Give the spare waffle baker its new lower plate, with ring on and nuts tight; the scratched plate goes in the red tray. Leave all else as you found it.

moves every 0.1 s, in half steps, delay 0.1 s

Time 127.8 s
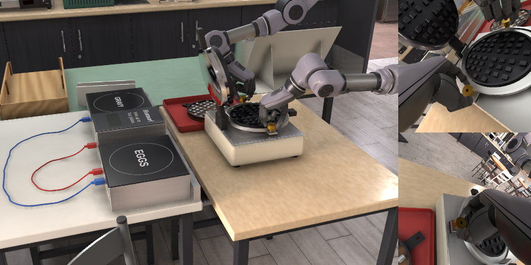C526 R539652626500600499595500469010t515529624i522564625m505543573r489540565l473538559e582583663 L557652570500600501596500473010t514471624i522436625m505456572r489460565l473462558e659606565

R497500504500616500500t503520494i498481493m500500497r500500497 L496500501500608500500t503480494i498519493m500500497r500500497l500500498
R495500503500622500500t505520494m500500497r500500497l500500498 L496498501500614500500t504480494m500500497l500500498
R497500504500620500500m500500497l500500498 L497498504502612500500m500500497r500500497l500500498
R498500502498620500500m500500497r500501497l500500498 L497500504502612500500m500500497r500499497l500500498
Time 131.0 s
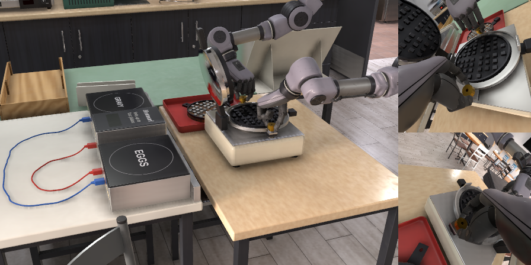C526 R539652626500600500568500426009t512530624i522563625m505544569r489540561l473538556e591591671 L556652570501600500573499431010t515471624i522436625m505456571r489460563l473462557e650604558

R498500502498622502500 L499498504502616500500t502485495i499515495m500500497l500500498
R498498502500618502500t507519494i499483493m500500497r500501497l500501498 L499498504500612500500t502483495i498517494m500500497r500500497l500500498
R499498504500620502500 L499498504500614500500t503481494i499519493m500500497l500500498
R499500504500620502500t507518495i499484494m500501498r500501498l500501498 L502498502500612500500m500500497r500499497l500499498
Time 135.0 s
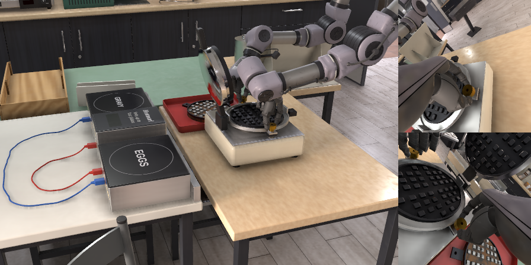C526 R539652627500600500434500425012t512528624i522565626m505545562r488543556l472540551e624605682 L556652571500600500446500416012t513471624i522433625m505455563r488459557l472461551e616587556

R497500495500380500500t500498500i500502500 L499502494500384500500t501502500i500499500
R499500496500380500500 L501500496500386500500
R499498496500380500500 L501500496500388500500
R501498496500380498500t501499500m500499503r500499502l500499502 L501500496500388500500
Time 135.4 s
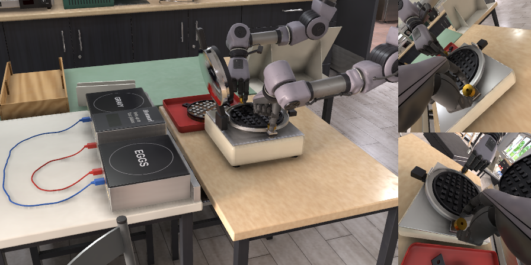C526 R539652626499600500520500402015t512526624i522566625m505545562r488543556l472540551e601597677 L556652570501600500530499405015t514473624i522432625m505455563r488459557l473461552e640601555

R503500496500378498500t503503500i500499500m500499512r501497510l501498509 L502502498502386502500t501498500m500501512r500501509l500501508
R505498497500378498500t503505500i500496500 L502502498500386502500t502496500i500504500
R504498499502386498500 L502500498500394502500t501496500
R502498500502428498500t501506499i500495499m500500502 L500498498500432502500t501501500i500504500l500500502
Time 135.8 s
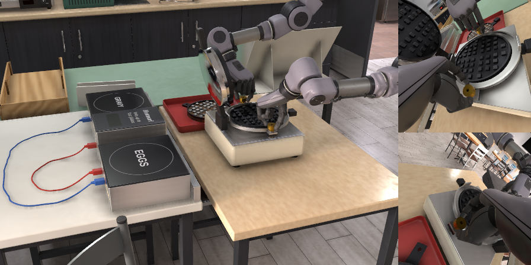C526 R539652626500600499587500451012t515527624i522565625m505543573r489540565l473538559e584585664 L556652570501600500590499456012t514472624i522434625m505457573r489460565l473462558e657606563

R502498500502480498500t501513496i499488496m500500497r500500498l500500498 L500498500500482502500t502496499i500503499
R500500502502542500500t502520493i499481492r500500497 L499500504500540502500t502487497i499510497m500500497r500500498l500500498
R498500502502590500500t502520493m500500497 L499502504500586500500t502483496i499512496r500500497
R497500504500616500500t503521494i498481493m500500497r500500497l500500498 L497500504500608500500t501490498i499507498m500500497l500500497
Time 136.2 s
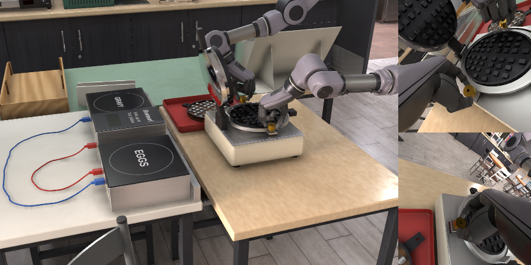C526 R539652626500600500591500460009t514530624i522563625m505543572r489540564l473538558e583584664 L556652570500600500593500463011t514472624i522436625m505456574r489460565l473462559e657606563

R497498504498618500500m500500497r500500497l500500498 L497500504500610500500t502489497i499509497m500500497r500500497
R497498504498622500500t506521493m500500497l500500498 L499500504500614500500t503487496i499511496m500500497r500500497l500500498
R498500502500620500500m500500497r500500497l500500498 L499500504500612500500t503485495i499513495m500500497l500500498
R500500502500620500500t507518495i499483494m500500497l500500498 L501500504500612500500t504484495i499516494m500500497r500500497l500500498
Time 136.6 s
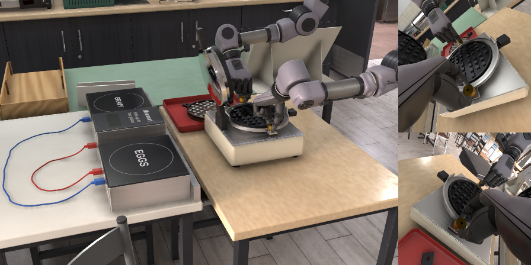C526 R539652627500600501531500405008t511531624i522563625m505543568r489540560l473538555e600597677 L556652570500600500539500408009t513470624i522436625m505456570r489460561l473462556e640601555

R502500502500618502500t507516495i499485495m500500497r500501497l500501498 L502500502500610500500t504482494i499517494m500500497l500500498
R502500502500618502500i499486495m500500497l500501498 L504500501500610498500t504481494i498518494m500500497r500499497l500499498
R504498501498614502500t504511497i499490497 L504498501500606498500t503485496i499514496
R502498498498570502500t501504499i500496499m500500501r500500501l500499500 L504498499500566500500t501495499i499505499m500500501r500500501l500500501
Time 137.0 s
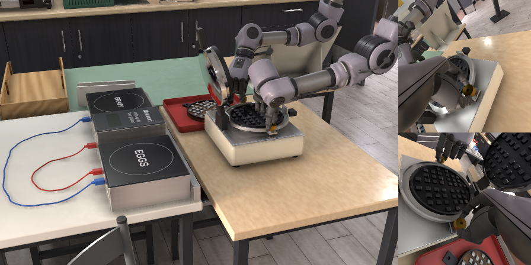C526 R538652627501600501448501415009t513530624i522563625m505544565r488541557l473539553e620604683 L556652571500600501460500408009t513470624i522436625m505456566r488459558l473462554e619590555

R503498496500518502500t499500500i500501500r500499501l500499501 L503498496498516500500t500501500i500499500m500500502
R501500496502456502500 L499500496498458500500
R499500496502408500500t501500500i500501500l500500501 L497502495498412500500t501501500i500499500
R497500495500384500500t501500500i500501500 L499502496500390500500
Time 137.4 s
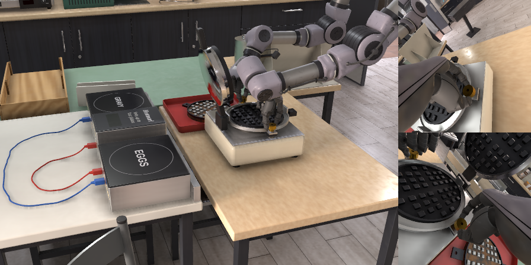C526 R539652627500600500433500426011t511528624i522564625m505543565r488540558l473538553e624605682 L556652571500600500444500417011t512472624i522434625m505456567r489459559l473462554e615586556

R497500495500380500500t500498500i500503500 L497500495500386500500i500500499
R497500495498380500500t500499499 L499498496502384502500i500500499
R499500496498378500500i500502500 L499498496502382502500
R503500496500380500500t501499500m500500503r500500503l500500502 L501498496502386502500
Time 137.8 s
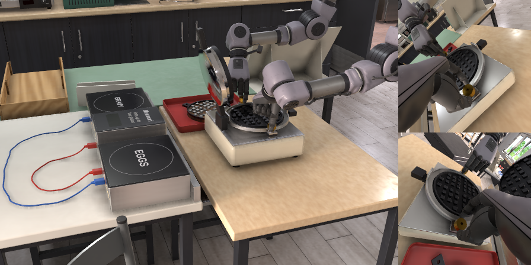C526 R538652626500600500510500401015t512526624i522567625m505544566r489540558l473538554e605599679 L556652570501600499520499402013t513472624i522433625m505456567r489459559l473462554e634598554

R503498496502378500500t503502500i500499500m500500509r500500508l500500506 L501498496502384502500t502499501i500497501m500500507r500501507l500501505
R503498496502378498500t503504500i500496500 L503498496500384502500t502499500i500499501
R504498499502388498500t502505500 L502498498502392502500t503492498i500506499m500500504r500500504l500500503
R504498501502428498500t501500500i500500501l500500501 L500496500501432504500t502483495i499516495m500500498r500499498l500499498
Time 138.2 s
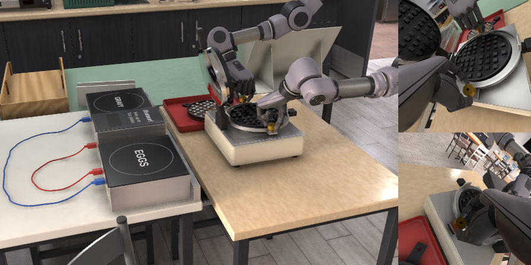C526 R539652626499600499582500443013t514527624i522566625m505543573r489540565l473538559e587588667 L556653569502600500585498447013t514472624i522431625m505457572r489460564l473463558e654605560

R502498500502480498500t500505499i499495498m500500499l500500499 L500496502501480504500t502479493i498520493r500500497l500500497
R500500500502542498500t501513496i499487495m500500497r500500497l500500497 L497496504500538502500t503480494m500500497r500500497l500500498
R498500502500590500500t501515496i499487495 L497496504500584500500t504487497i499511497m500500497r500500497l500500498
R497500504500614500500t502512497i499491497m500500497r500500497 L495496503502608500500t504493499i499505499m500500497l500500498
